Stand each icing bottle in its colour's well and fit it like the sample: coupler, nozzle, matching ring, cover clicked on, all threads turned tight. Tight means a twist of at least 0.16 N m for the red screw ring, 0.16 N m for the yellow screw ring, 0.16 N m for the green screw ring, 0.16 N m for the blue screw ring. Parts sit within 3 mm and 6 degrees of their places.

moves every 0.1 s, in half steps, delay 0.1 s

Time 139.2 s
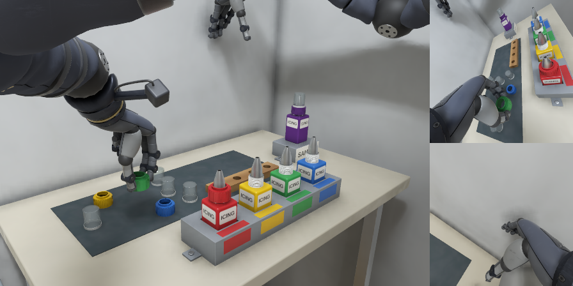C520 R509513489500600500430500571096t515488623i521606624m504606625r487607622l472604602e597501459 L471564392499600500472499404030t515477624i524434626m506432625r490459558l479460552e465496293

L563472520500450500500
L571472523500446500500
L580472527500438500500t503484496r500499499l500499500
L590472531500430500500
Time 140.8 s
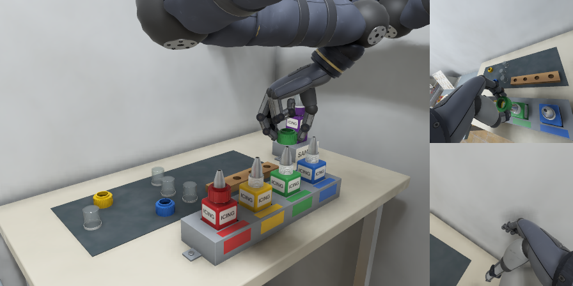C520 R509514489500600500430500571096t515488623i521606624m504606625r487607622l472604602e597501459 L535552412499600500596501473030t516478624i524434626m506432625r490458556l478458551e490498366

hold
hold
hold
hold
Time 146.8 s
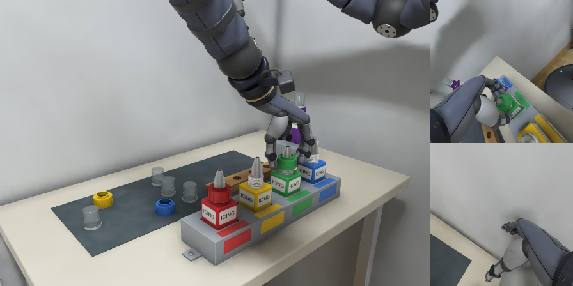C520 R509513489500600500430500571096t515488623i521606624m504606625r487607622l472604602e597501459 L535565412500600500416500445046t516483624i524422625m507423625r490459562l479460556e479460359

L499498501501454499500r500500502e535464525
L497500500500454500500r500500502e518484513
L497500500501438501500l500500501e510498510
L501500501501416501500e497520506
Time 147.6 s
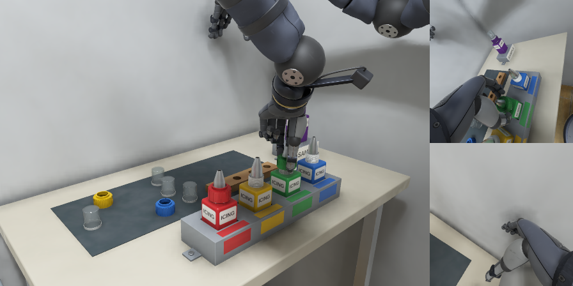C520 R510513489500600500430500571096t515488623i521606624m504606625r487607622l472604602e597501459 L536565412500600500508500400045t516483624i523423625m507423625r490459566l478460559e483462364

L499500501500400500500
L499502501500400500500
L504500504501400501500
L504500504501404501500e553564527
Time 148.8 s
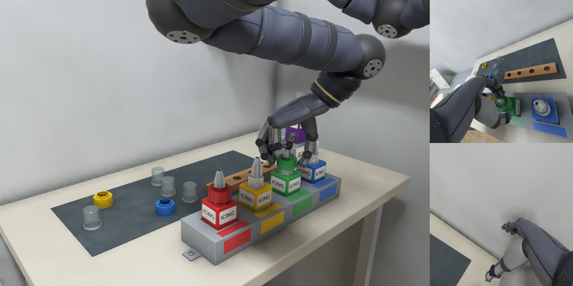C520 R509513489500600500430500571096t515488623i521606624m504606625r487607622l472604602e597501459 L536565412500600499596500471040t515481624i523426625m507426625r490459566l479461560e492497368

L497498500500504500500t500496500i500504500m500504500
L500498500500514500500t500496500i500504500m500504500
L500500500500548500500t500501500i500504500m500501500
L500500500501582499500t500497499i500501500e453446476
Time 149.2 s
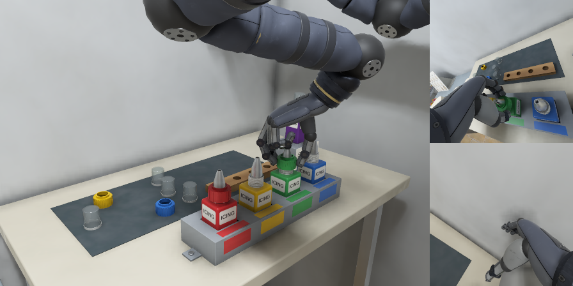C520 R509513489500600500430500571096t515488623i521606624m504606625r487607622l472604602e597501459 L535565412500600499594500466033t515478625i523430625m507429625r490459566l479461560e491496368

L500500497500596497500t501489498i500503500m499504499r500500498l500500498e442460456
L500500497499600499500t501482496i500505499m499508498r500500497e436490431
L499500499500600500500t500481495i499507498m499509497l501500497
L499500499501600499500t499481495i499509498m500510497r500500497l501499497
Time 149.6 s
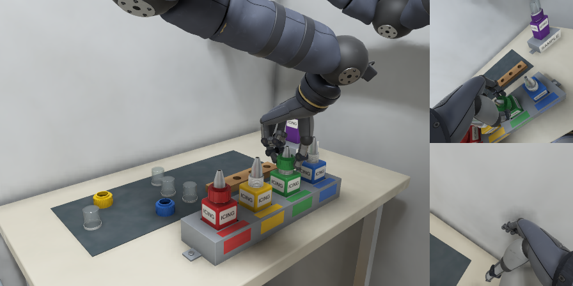C520 R509514489500600500430500571096t515488623i521606624m504606625r487607622l472604602e597501459 L536565412500600499552499415031t517476624i524431626m506430625r490459564l479461558e480489359

L499502499501602499500r500500497e460430461
L497502500501600499500i499509498l500500498
L497500500499596499500r500500497l500500498e502404511
L499500501499592499500e538390549
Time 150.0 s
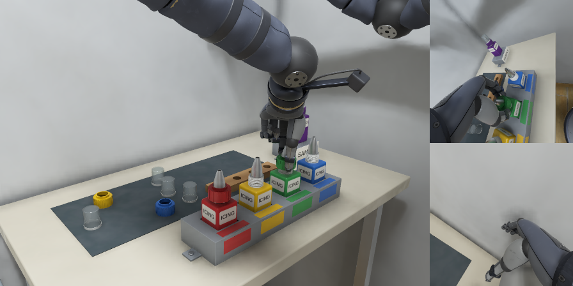C520 R509513489500600500430500571096t515488623i521606624m504606625r487607622l472604602e597501459 L536565412499600500479500402030t516475624i524431625m506430625r490459561l479460555e472476351

L498502504501590499500t499482495r500499497l500499498
L498500504501586499500
L497498506500578500500e563452556
L497500503499568501500t498481495r499499498l500499498e538488535
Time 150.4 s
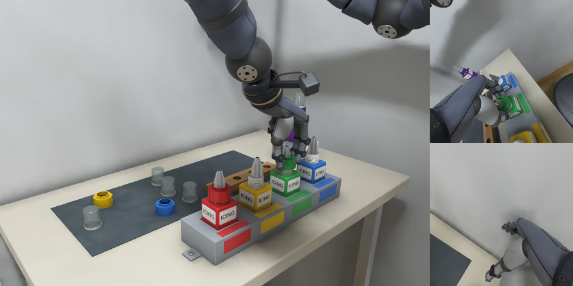C520 R509513489500600500430500571096t515488623i521606624m504606625r487607622l472604602e597501459 L535565412500600501422501437030t516476624i524432625m506430625r490459558l479460553e483454363

L497502500497566500500e522508523
L500500500499578499500e512530519
L501500501500592500500e505554517
L500500503500598500500e504568516
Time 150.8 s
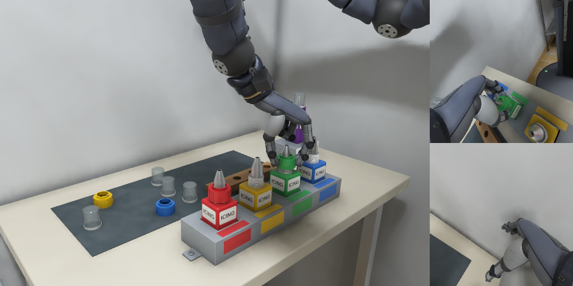C520 R509513489500600500430500571096t515488623i521606624m504606625r487607622l472604602e597501459 L535565412501600501401501487030t515475624i524432625m506430625r490458556l478459551e489455369

L500500503499592501500e509570516
L500500503499558501500
hold
L501500501
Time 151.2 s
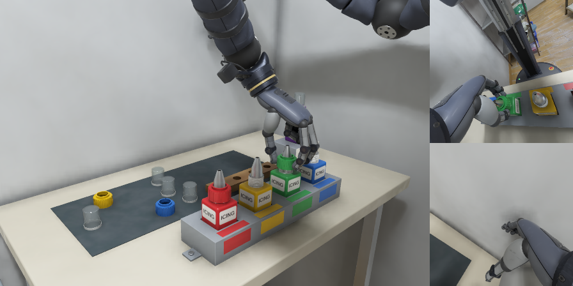C520 R509514489500600500430500571096t515488623i521606624m504606625r487607622l472604602e597502459 L535565412500600500412500547030t514475624i524432625m506430625r490458556l478459551e490468372

Lt500488498i499505499m500508498r500499499l500499500
Lt500491498i499504499m500506498r500499500
Lt500497500i500501500m500502500l501500500e493510496
L501500501500496500500t500500499i500499500m500499500r500501500l500501500
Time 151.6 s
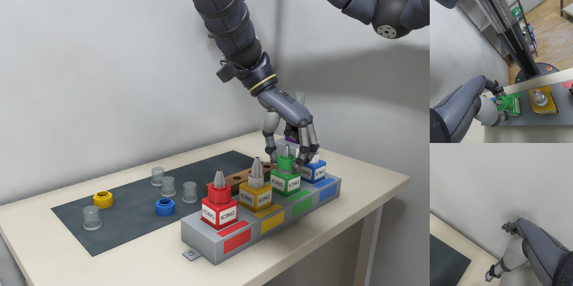C520 R509513489500600500430500571096t515488623i521606624m504606625r487607622l472604602e597502459 L535565412500600500412500548030t514476624i523432625m506430625r490457556l478458551e491468372

L500502500500492500500t500502500i500498500m500498500
L499502499500484500500t500503500i500497500m500497500
L500500500501450501500t500504500i500496500m500496500
L501500499501412501500t500505500i500495500m500496500r500501502l501501504
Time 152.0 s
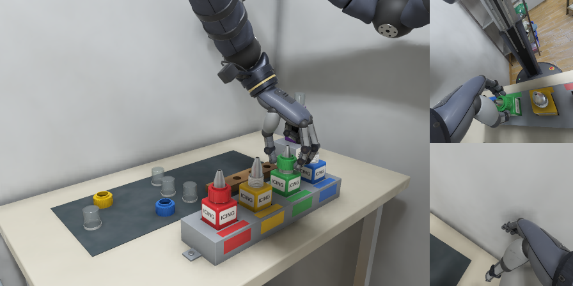C520 R509514489500600500430500571096t515488623i521606624m504606625r487607622l472604602e597501459 L535565412500600500409500542035t515478624i524429625m506428626r490458556l478459551e489469370

L500500497501394499500r500501506l501501503
L500498497501390499500r500501505l501501506
L501498499500390500500
L504498502500390500500r500500505
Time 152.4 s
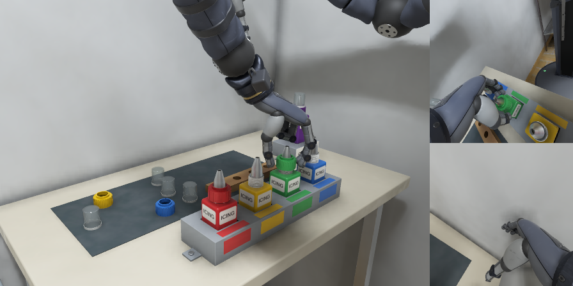C520 R509513489500600500430500571096t515488623i521606624m504606625r487607622l472604602e597501459 L535566412500600500404500471044t515483624i524424625m506424626r490460560l478460555e480461362

L506498503501392499500l500500502
L501498504503392500500r500499503l500500502e519488515
L499500501501390501500r500500502e492538500
L494502497499390501500e472586488
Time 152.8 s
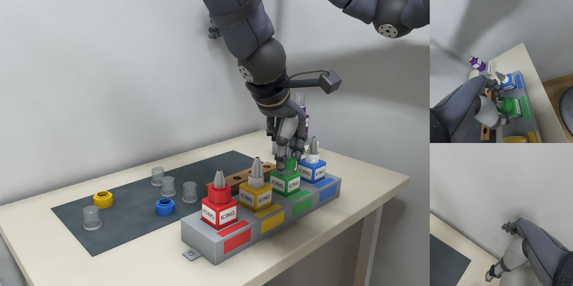C520 R510514489500600500430500571096t515488623i521606624m504606625r487607622l472604602e597501459 L536565413501600500457501410044t515483624i524424625m506424626r490460565l478460558e485453364

L497502497500392500500l501501501e468624483
L499502499500392503500e486654485
L500500500499390501500
L501500501499390501500
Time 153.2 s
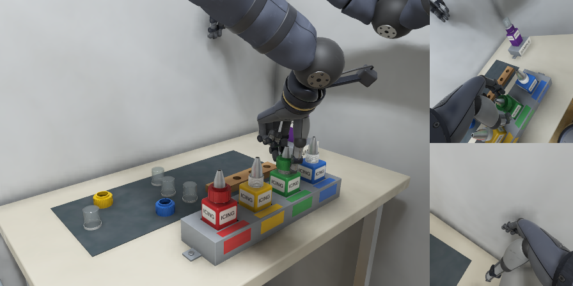C520 R509513489500600500430500571096t515488623i521606624m504606625r487607622l472604602e597501459 L535565412500600500537500407044t515483624i524424625m506424626r490460566l479461560e480477361

L504500504501390501500e561576539
L503502506501398501500
L501502504500436500500
hold
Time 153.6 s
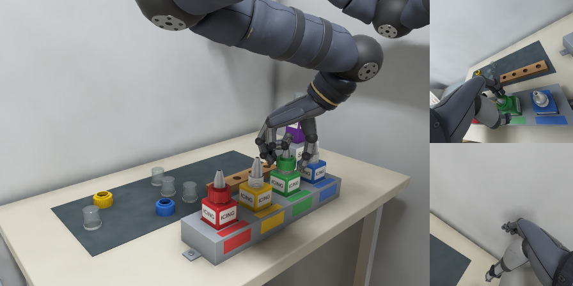C520 R509513489500600500430500571096t515488623i521606624m504606625r487607622l472604602e597501459 L535565412500600500593500462044t515483624i524424625m506424626r490460566l479461560e490494367

hold
hold
Lt500496500i500504500m500505500
L501500501500504500500t500495500i500505500m500506500
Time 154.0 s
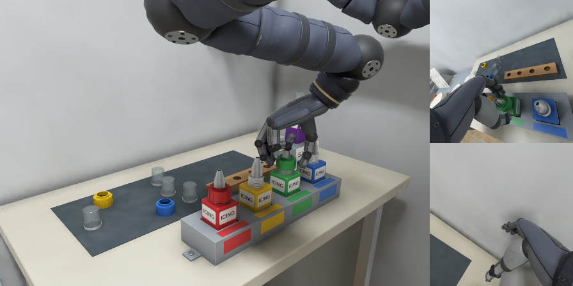C520 R509513489500600500430500571096t515488623i521606624m504606625r487607622l472604602e597501459 L535565412501600500596499471044t515483624i524424625m506424626r490460566l479461560e492497368

Lt500495500i500505500
Lt500496500i500505500m500506500
L500498500500504500500t500496500i500505500m500500499
L501498499500514500500t500499500i500505500
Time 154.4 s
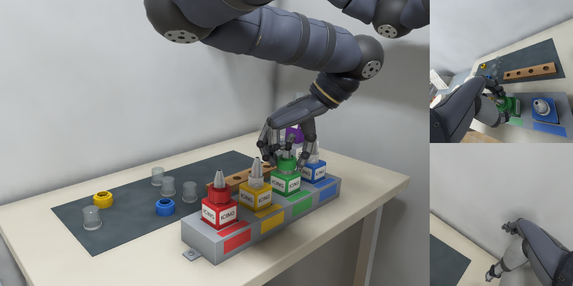C520 R509514489500600500430500571096t515488623i521606624m504606625r487607622l472604602e597501459 L535565412500600500595500470034t515478624i524430625m506429626r490460566l479461560e492496368

L500500500500546500500t500497500i500501500m500503499e476466492
L500500500500580500500t501490498i499504499m500507499r500499498l500499498
L500500497500598500500t501489498m500508499r500500497l501500497e442470453
L499500496500600500500t500487497i499505498m500507498e434492430
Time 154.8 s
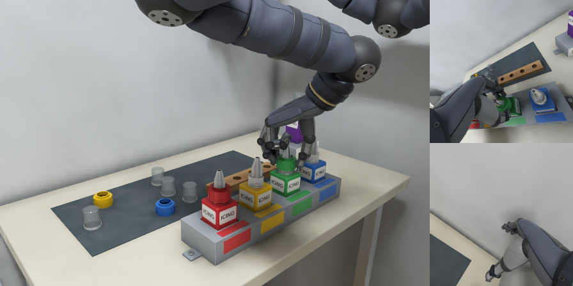C520 R509513489500600500430500571096t515488623i521606624m504606625r487607622l472604602e597501459 L535565413500600500580500440032t515478625i524431626m506430625r490460566l479461559e487490366

L497500497501600499500t499486496i499506498r500500497l501500497
L499500499501600499500t499485496i499507498m500508497r500500497
L499500499500600500500t499483495i499508498m500509497l500500498e466430466
L500502500500600500500t499482495r500500497l500500498
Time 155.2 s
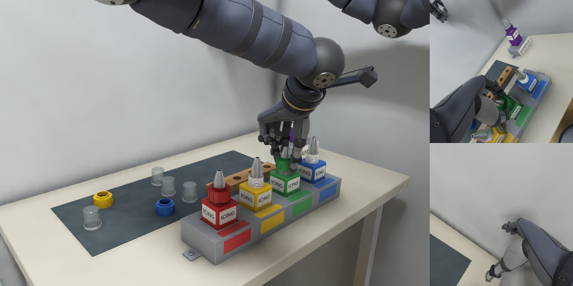C520 R509513489500600500430500571096t515488623i521606624m504606625r487607622l472604602e597501459 L535565412500600500517500401030t516476624i523432625m506431625r490460562l479461556e474484353

Re500500500 L499500501500596497500l500500498e502406511
L499500501500592497500r500500497l500499498e534390545
L497500503500588500500
L497500503500586500500
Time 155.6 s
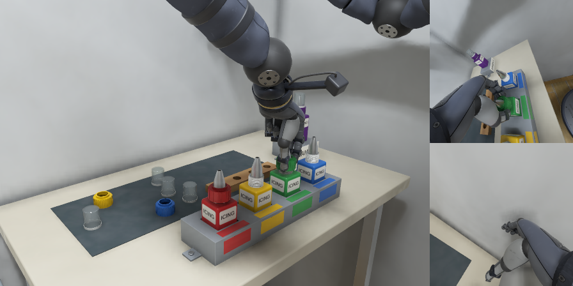C520 R509514489500600500430500571096t515488623i521606624m504606625r487607622l472604602e597501459 L536566412500600501447500415030t516476624i523432625m506431625r490460559l479460553e475464355

L497498503499576499500t498483496m500510497r500499498l500499498e562452554
L497498503499562499500e536486532
L497500500499552501500t498485496i500507498m500509497e518506519
L499500501500560500500t498488497i500505499m500507497r499498499l500499499e512518516
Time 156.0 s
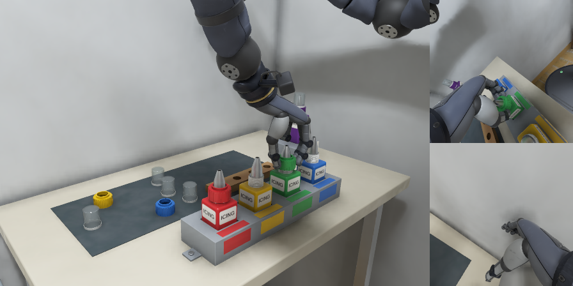C520 R510513489500600500430500571096t515488623i521606624m504606625r487607622l472604602e597501459 L535566412500600501410501457030t515476624i523432625m507431625r491459557l479459551e487453366

L501500501500580500500e508540517
L501500501500594500500e504560516
L500502500499598501500t500486497m499509498r500499500e507572516
L499500501499580501500t500484496i499506498m499509497e511562514
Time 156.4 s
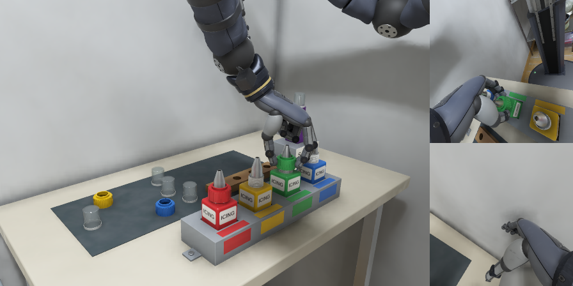C520 R509513489500600500430500571096t515488623i521606624m504606625r487607622l472604602e597501459 L535566412501600501401501513030t514477624i524432625m507431625r490458556l478458551e488461369

L499500501500542500500t500482496i499507499m499510497
hold
Lt500488497i499505499m500508497
Lm500508498
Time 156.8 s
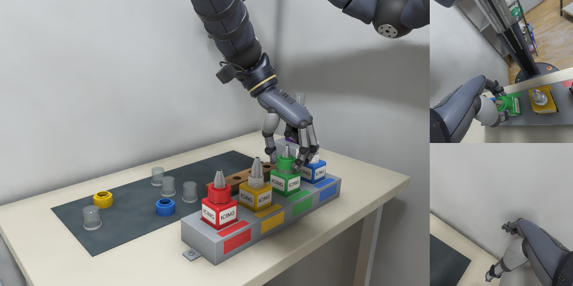C520 R509513489500600500430500571096t515488623i521606624m504606625r487607622l472604602e597501459 L535566412500600500412500548030t515476624i524432625m506431625r490457556l478458550e490469371

hold
Lt500493499i500503500m500504499
L500500500500498500500t500499500i500501500m500501500e493508496
L500500500500494500500t500501500i500499500m500499500e493508493
L500502500500492500500t500502500i500497500m500497500e490506493
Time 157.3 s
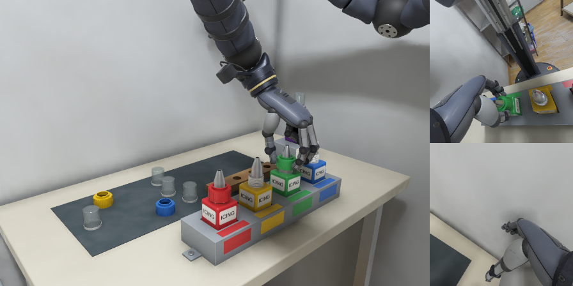C520 R509513489500600500430500571096t515488623i521606624m504606625r487607622l472604602e597501459 L535566412500600500412500547031t515477624i524432626m506430625r490457556l478458550e489470371

Re500500500 L500500500500472500500t500503500i500496500m500496500e483496485
L500500500501432501500t500505500i500493500m500494500r500501502l500501501
L500500497501402501500t500504500m500496500r500501504l500501503
L500498497500392500500l501502506
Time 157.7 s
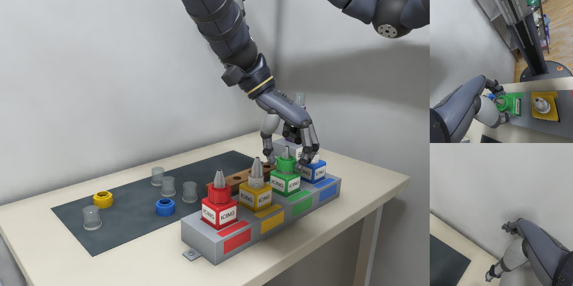C520 R509514489500600500430500571096t515488623i521606624m504606625r487607622l472604602e597501459 L535566412500600500403500523039t515480624i524427625m506426626r490457556l478458551e485468367

L501498499500390497500r500501506l500501504
L503498500501392499500
L504500502500392500500r500501505l500500502
L503498503501390499500r500501503e535460525
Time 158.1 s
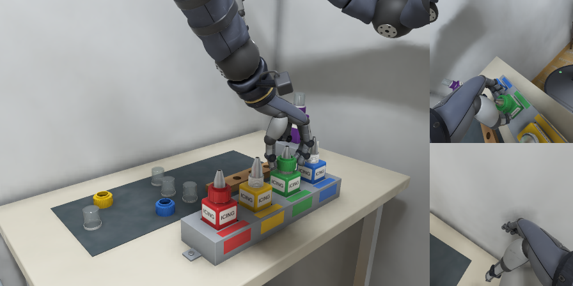C520 R509513489500600500430500571096t515488623i521606624m504606625r487607622l472604602e597501459 L535566412500600500417500445044t515483624i524423625m506424626r490459563l478460556e481458361

L500498503503390500500r500500502e512502513
L497500500500392503500r500500501l500500502e483550497
L497502497499392501500e472600488
L500504497499392501500e476642484
